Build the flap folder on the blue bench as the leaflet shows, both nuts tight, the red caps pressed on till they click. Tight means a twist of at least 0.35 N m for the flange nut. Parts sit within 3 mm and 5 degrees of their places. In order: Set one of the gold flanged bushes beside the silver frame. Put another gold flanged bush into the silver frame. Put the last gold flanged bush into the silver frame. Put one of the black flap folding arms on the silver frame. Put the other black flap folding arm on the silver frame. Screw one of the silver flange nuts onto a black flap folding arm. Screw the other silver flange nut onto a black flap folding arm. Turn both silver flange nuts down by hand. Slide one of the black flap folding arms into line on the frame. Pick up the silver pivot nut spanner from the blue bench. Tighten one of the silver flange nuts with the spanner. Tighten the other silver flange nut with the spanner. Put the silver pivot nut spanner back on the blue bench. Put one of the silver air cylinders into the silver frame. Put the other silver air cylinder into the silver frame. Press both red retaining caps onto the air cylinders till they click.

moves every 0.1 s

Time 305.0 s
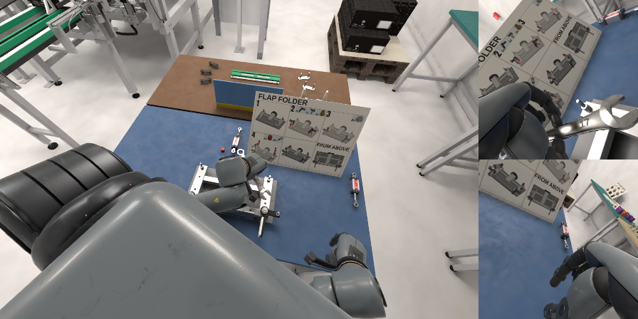C558 R568653268500600502565499576011t517527624i525566625m506544574r487540567e548606159 L511655330493599514431506428005t517470607i525442609m506455563r487458557e415608270 E536558

L486512485505495502500
L494513494
L498509498
hold
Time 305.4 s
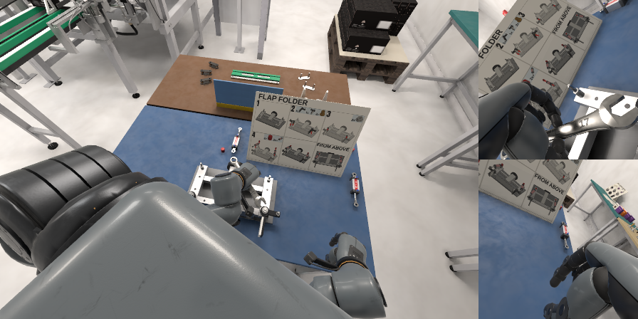C558 R568653268500600501565499576011t517527624i525566625m506544574r487540567e548606159 L507660326491598518434508425005t517470607i525442609m506455563r487458557e413606263 E536558

hold
hold
hold
L501507500500500501500
